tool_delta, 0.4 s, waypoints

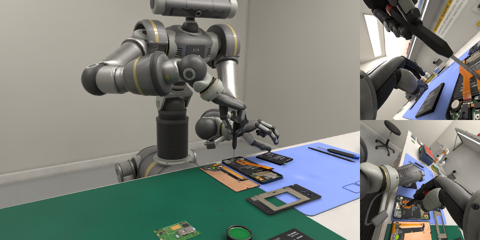R 146 200 737, 11 99 -1, 99 -11 7, 1, tips 13 33 104, 21 47 106, 4 45 105, -8 36 47, -19 35 43. L 259 248 761, 77 56 -30, -47 82 34, 19, tips 13 -24 104, 20 -55 105, 6 -55 105, -8 -34 56, -18 -32 50. Camera 298, 0 23 97, 100 0 0

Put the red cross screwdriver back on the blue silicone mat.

R500499503500500503499t501511496i497492497m500494497r500500500l500500500 L500500500500500500501t500501500i501500500r500500500l500500500
